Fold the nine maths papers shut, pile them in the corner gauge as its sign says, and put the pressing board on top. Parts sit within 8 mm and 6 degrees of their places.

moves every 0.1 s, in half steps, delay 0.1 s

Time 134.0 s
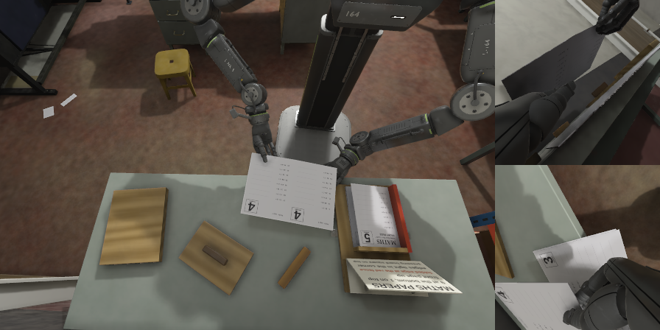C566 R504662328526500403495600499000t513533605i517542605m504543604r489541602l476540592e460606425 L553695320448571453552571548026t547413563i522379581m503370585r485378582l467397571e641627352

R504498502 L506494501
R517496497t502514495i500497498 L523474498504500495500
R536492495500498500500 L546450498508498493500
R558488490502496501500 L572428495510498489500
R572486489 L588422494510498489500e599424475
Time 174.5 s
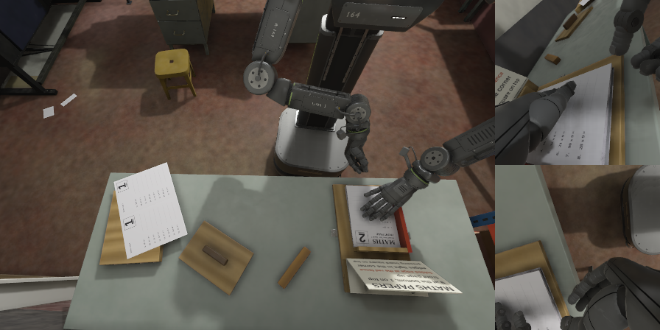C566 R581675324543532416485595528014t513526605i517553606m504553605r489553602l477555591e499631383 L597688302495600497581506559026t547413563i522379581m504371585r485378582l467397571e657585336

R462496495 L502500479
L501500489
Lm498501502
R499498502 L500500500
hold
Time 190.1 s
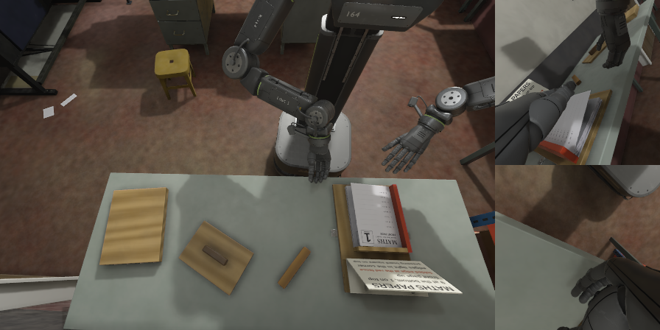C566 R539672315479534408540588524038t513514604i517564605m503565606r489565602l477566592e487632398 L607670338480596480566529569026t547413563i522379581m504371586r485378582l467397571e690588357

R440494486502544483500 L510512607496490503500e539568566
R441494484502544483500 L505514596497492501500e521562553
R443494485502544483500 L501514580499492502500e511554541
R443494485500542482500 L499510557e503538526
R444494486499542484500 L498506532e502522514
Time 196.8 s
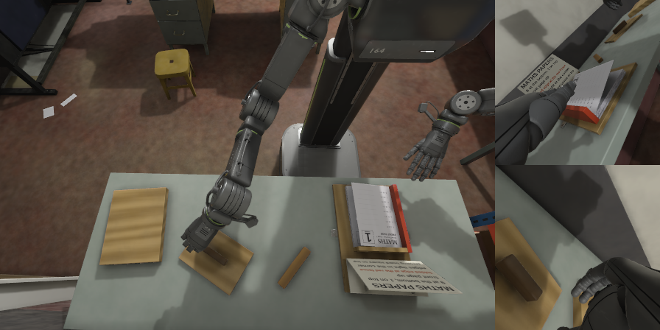C566 R464662265471594519446500416038t513514604i517564605m503565606r489565602l477566592e502635350 L624673325483595475551530580026t547413563i522379581m504371586r485378582l467397571e709602346

B520506510
hold
hold
hold
hold
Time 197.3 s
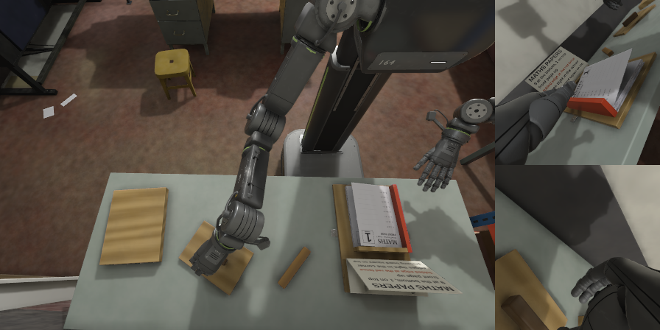C566 R467661259471594518448500415038t513514604i517564605m503565606r489565602l477566592e504635343 L626673321484595474550531581026t547413563i522379581m504371586r485378582l467397571e711602344

hold
hold
hold
hold
hold
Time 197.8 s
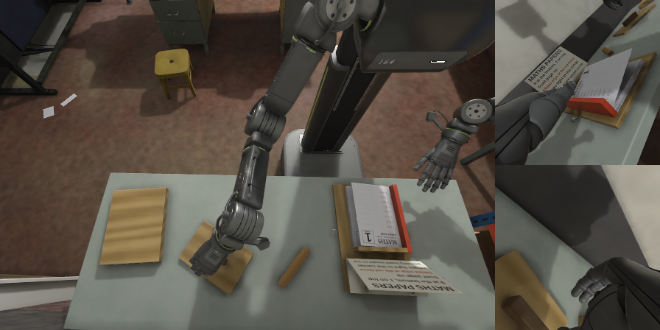C566 R467662258471594518448500415038t513514604i517564605m503565606r489565602l477566592e504635343 L626673321484595474550531581026t547413563i522379581m504371586r485378582l467397571e711602343

hold
R499504502
R499524506
R497550512500502500500t500503500i500497500m500497500r500497500l500497500
R497574512t500504500i500498500m500499500r500496500
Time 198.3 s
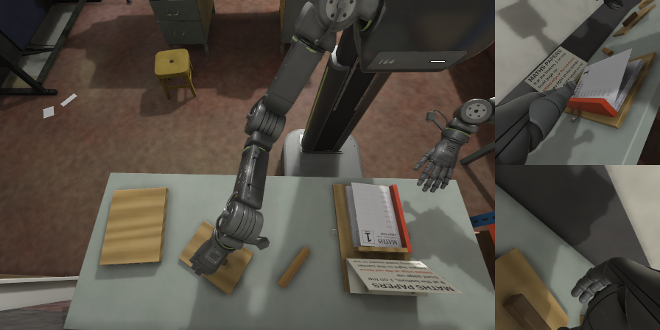C566 R467665259471594518448500415037t513515604i517564605m503564606r489564602l477566592e505636344 L626673321484595474550531581026t547413563i522379581m504371586r485378582l467397571e711602343

R497588512t500510499i500495499m500497499l500497500
R498582508t500501500i500499500m500499500
R500570504t500507499i500495499m500496499
R501550503t500497500i500500501m500498500
R501532503m500499500
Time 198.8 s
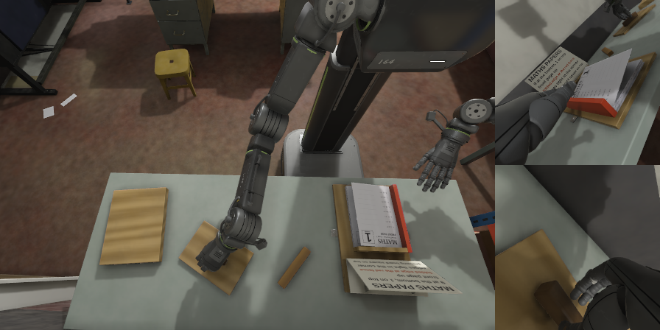C566 R467682260471594518447500415025t513522604i517558605m503560605r489561602l477563592e507638345 L626673321484595474550531581026t547413563i522379581m504371586r485378582l467397571e711602343

Rt500496501
hold
hold
Rt500502500i500498499m500498500r500497500l500497500
Rt500504499i500496499m500499500
R499500502t501511498i500493499m500498500
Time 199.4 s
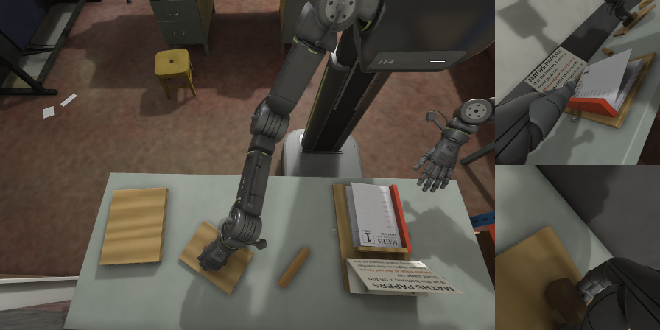C566 R467684260471594518447500415026t513519604i517558605m503559605r489559602l477561592e507639345 L626673321484595474550531581026t547413563i522379581m504371586r485378582l467397571e711602343

Rt501517496i500491498m500496499
Rt500499500i500500501m500498500r500497500l500498500
Rt499495501i500502500m500496500r500494500l500495500
Ri500502500m500496500
Rm500496500r500499500l500495500
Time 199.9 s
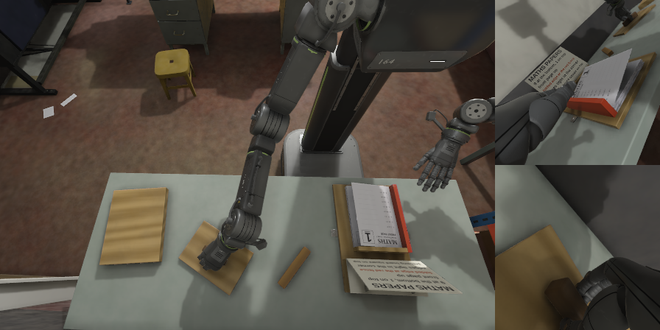C566 R466684260471594518447500415021t513522604i517556605m503555605r489554603l477556592e507639345 L626673321484595474550531581026t547413563i522379581m504371586r485378582l467397571e711602343

Rm500496500l500495500
Rt500501500m500501500r500499500l500497500
Rt501508498i500497499m500499499r500498499l500499500
Rt501516496i500493499m500497499r500497499
Rt501517495i500492498m500496499r501497499
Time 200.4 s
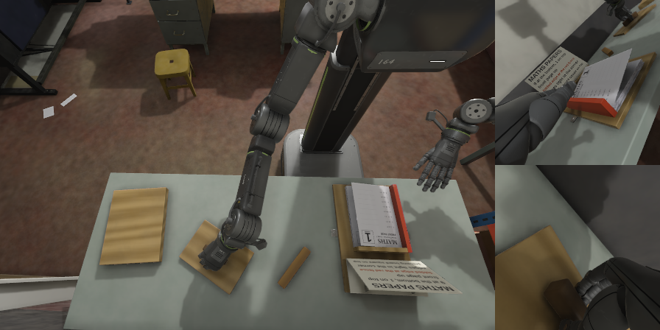C566 R466684260471594518447500415016t513525604i517554604m503554605r489553602l477552592e507639345 L626673321484595474550531581026t547413563i522379581m504371586r485378582l467397571e711602343

Rm501495499
Rt501516495i500493498m501494498
hold
Rt501518494i500491498m500493497l500498500
R502496501
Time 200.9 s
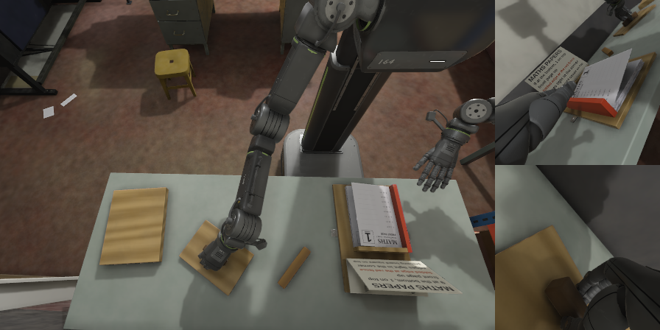C566 R466684260471594518447500415015t513526604i518553605m504553605r490553602l477551592e507639345 L626673321484595474550531581026t547413563i522379581m504371586r485378582l467397571e711602343

R502492501m500492497
R502482501
R499466502
R499444502
R501430503
R502424501
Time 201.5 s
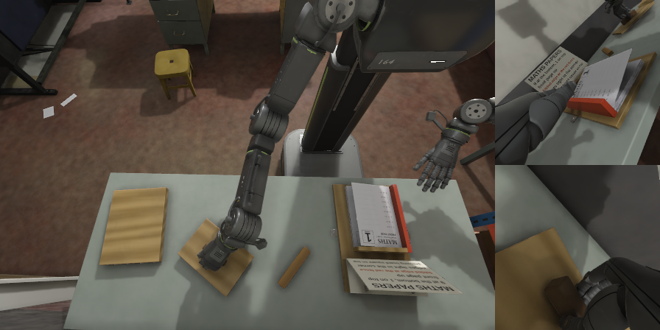C566 R466678260471594518447500415015t514526604i518554605m503553605r490552602l477550592e506638346 L626673321484595474550531581026t547413563i522379581m504371586r485378582l467397571e711602343

R502432501
R501454503
hold
hold
hold
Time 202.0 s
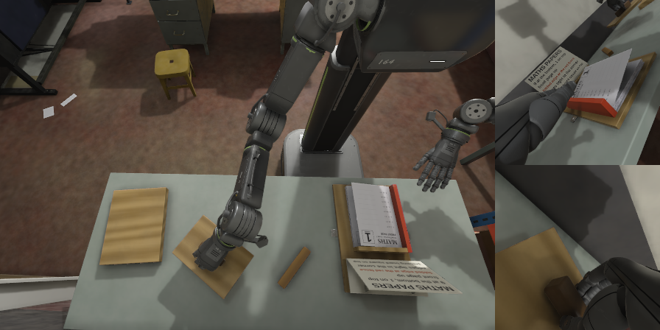C566 R467668260471594518447500415015t514526604i518554605m503553605r490552602l477550592e505637345 L626673321484595474550531581026t547413563i522379581m504371586r485378582l467397571e711602343

R513496504500492500500
R529494510500482500500
R548490515500472500500
R562488519500464500500
R572490522500458500500
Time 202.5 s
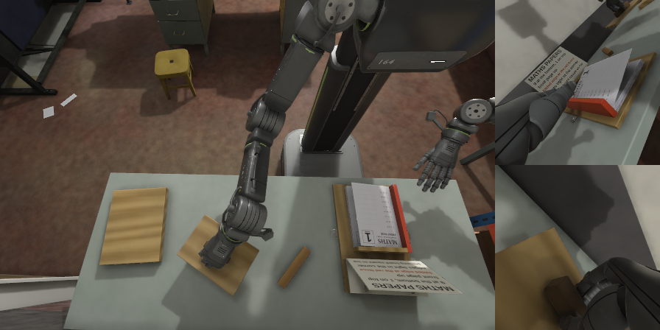C566 R473667262469594514460500408015t514526604i518554605m503553605r490552602l477550592e505640350 L626673321484595474550531581026t547413563i522379581m504371586r485378582l467397571e711602343

R575490523500456500500
R579490525500454500500
R579490525501454498500
R580490528501454498500t498518493i499490496
R578490527501454498500
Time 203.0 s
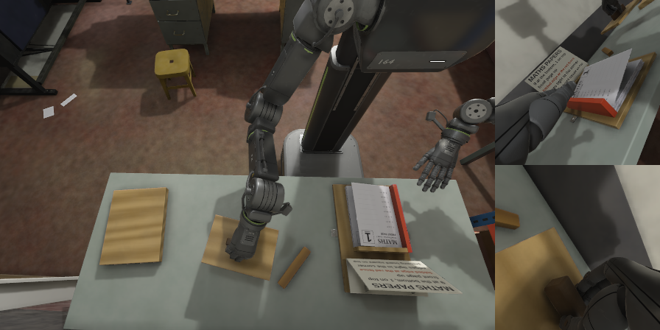C566 R490665266466594503493500400014t514526604i518554605m503553605r490552602l477550592e503642360 L626673321484595474550531581026t547413563i522379581m504371586r485378582l467397571e711602343

R578490527500452500500
R578490527500452500500
R578490527501454498500
R577490529501454498500
R577490529501454498500
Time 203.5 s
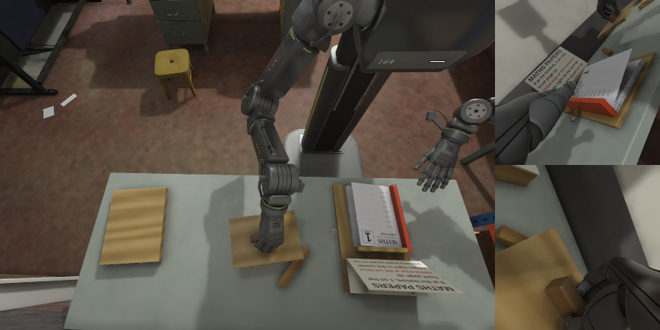C566 R507664271467594491528501404014t514526604i517553605m503553605r490552602l477550592e500642367 L626673321484595474550531581026t547413563i522379581m504371586r485378582l467397571e711602343

R576490531499452497500
R574490531499452497500
R574490531501452498500
R571490532500454500500
R570490534500454500500
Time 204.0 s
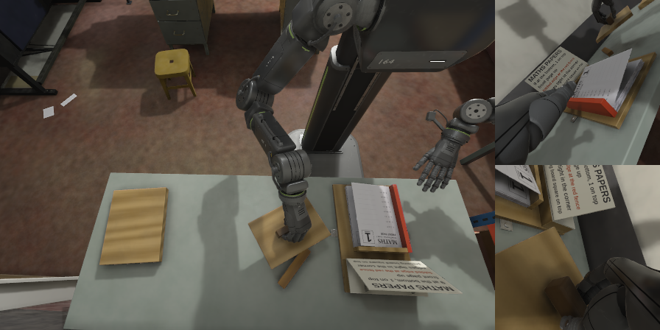C566 R523662277472594480559500419014t514526604i517553605m503553605r490552602l477550592e497640371 L626673321484595474550531581026t547413563i522379581m504371586r485378582l467397571e711602343

R570490534500454500500
R572490535501452498500
R575492534501452498500
R577492533501452498500
R583494531501454498500
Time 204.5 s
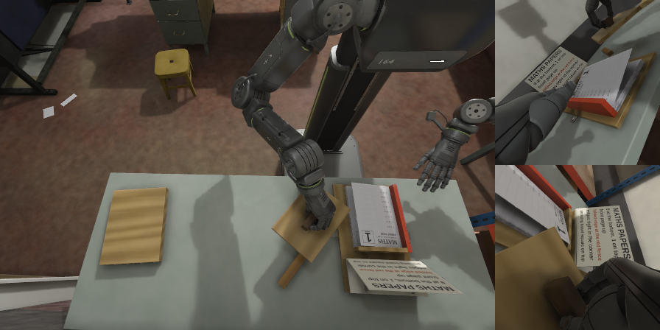C566 R540661284481594472584500445014t514526604i517553605m503553605r490552602l477550592e494638371 L626673321484595474550531581026t547413563i522379581m504371586r485378582l467397571e711602343

R588494530501454498500e490488466
R593496528500454500500e498490459
R597498525500452500500
R602500523499452497500e519500447
R607502523499452497500e524500438
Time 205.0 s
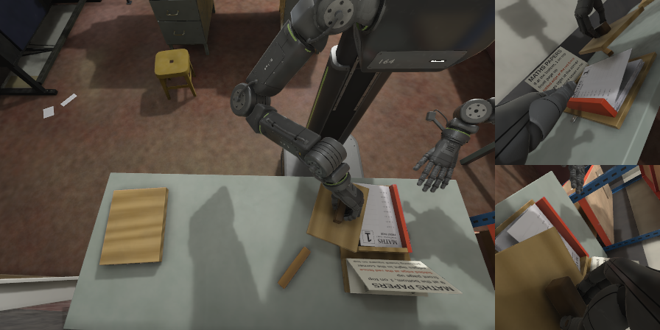C566 R560661290492594467597501477014t513526604i517553605m503553605r490552602l477550592e495637362 L626673321484595474550531581026t547413563i522379581m504371586r485378582l467397571e711602343

R612504521501454498500e536504435
R614510518501458498500e541500429
R596526509500470500500e542504445
R571542501t498517494r499499500
R542548496
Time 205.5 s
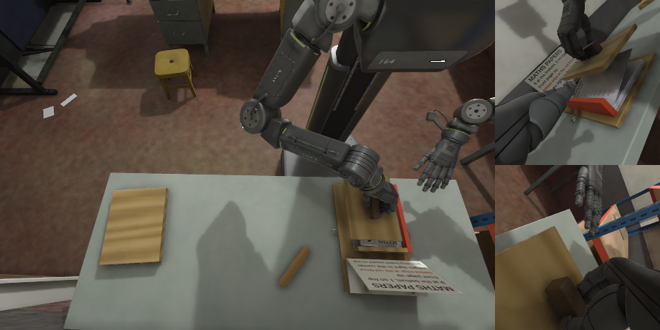C566 R582665292501594466600501504014t513526604i517553605m503553605r490552602l477550592e503638350 L626673321484595474550531581026t547413563i522379581m504371586r485378582l467397571e711602343

R522546495499498497500
R512540495
R510534494
R509526491500500500500
R509520491
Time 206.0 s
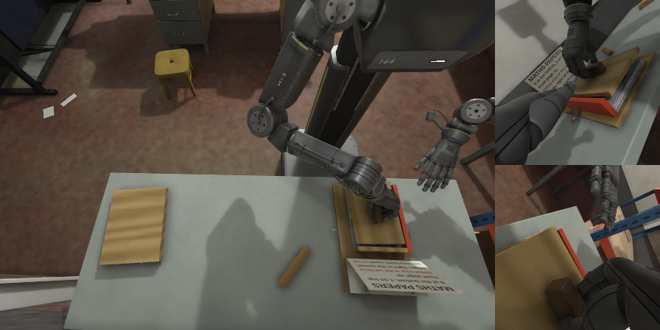C566 R586675291502594466600500505015t513526604i517553604m503553605r489553602l477550592e507641350 L626673321484595474550531581026t547413563i522379581m504371586r485378582l467397571e711602343

R510514489
R512508488
R509504491
R507502495
R505502494t498519493r501497499
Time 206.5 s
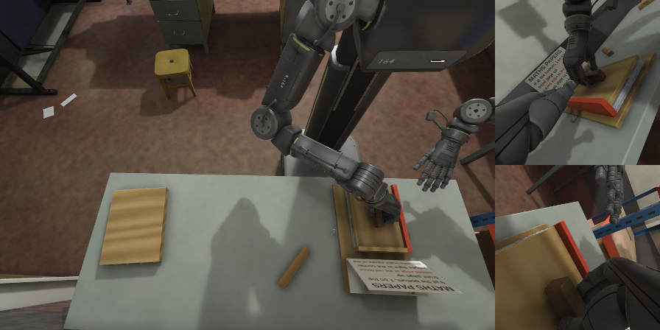C566 R588677289502594466600500505015t514525604i517552604m503551605r489552602l477550592e509641349 L626673321484595474550531581026t547413563i522379581m504371586r485378582l467397571e711602343

hold
Ri500493498m500495498
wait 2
R504500497t498510497i500497499m500498499r500499500
R501500498t499500500i499500500m501500500r499500500
Rt500499500i500501500m500501500r500501500l500501500
R499498502t499499500i500502500m500502500r500502500l500502500
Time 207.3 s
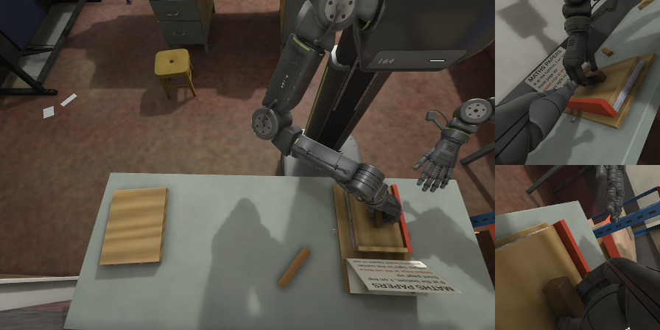C566 R588677288502594466600500505017t515522604i517552604m504551605r489550602l477550592e510641348 L626673321484595474550531581026t547413563i522379581m504371586r485378582l467397571e711602343

R498492504t500499500i500503500m500503500r500503500l500503500
R498482504t499499500i500503500m500504500r500504500l500504500
R498468504t499493500i500510501m500511501r500509500l499512500
R498450504t498493500m500511501r500510500l499513500
R493430510i500507501r500510500l500511500
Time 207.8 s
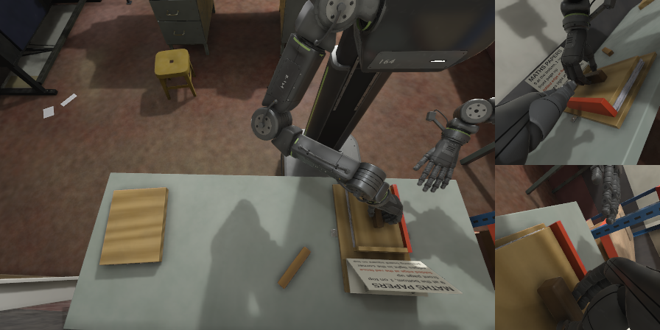C566 R588674288502594466600500505030t514517605i517559605m504559605r489558602l477560592e509640348 L626673321484595474550531581026t547413563i522379581m504371586r485378582l467397571e711602343

R482418518t499498500i500503500
R456424530i500502500e445468498
R430436539e419454512
R408454547e402446532
R400468549
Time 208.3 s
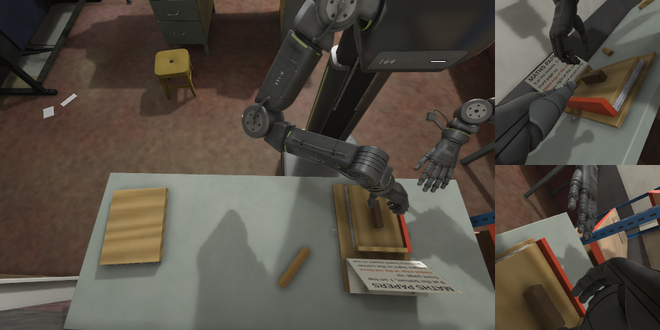C566 R580659293502594466600500505039t513513605i517565605m504565606r489566602l477567592e496633349 L626673321483595474550531581026t547413563i522379581m504371586r485378582l467397571e711602343

R401480547
R407488544
R420494537
R437498529
R460500518
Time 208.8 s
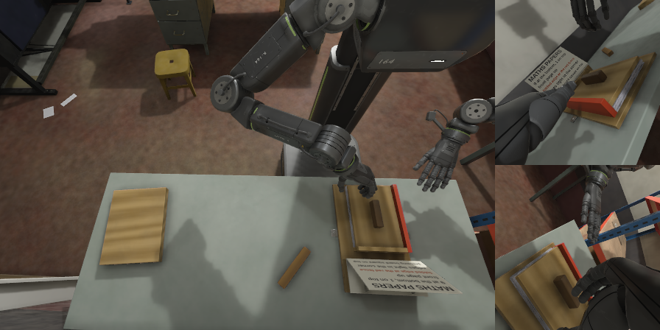C566 R560655303502594466600500505039t513513605i517565605m504565606r489566602l477567592e479621362 L626673321483595474550531581026t547413563i522379581m504371586r485378582l467397571e711602343

hold
hold
hold
hold
R501498503
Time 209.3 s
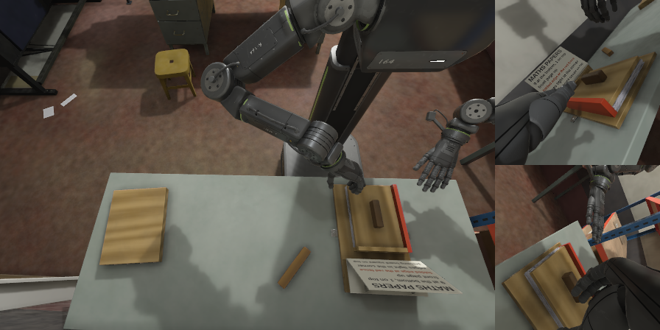C566 R556655304502594466600500505039t513513605i517565605m504565606r489566602l477567592e477618363 L626673321484595474550531581026t547413563i522379581m504371586r485378582l467397571e711602343

hold
hold
hold
hold
hold
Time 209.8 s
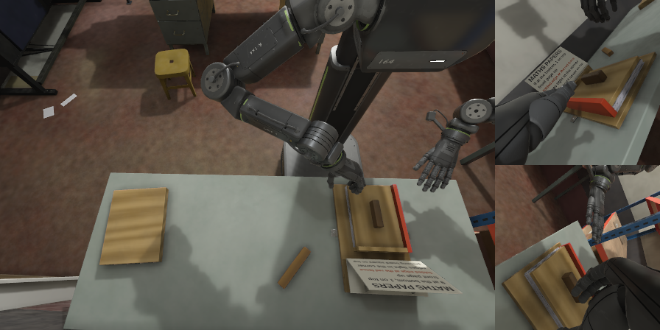C566 R557655304502594466600500505039t513513605i517565605m504565606r489566602l477567592e477618363 L626673321484595474550531581026t547413563i522379581m504371586r485378582l467397571e711602343

done
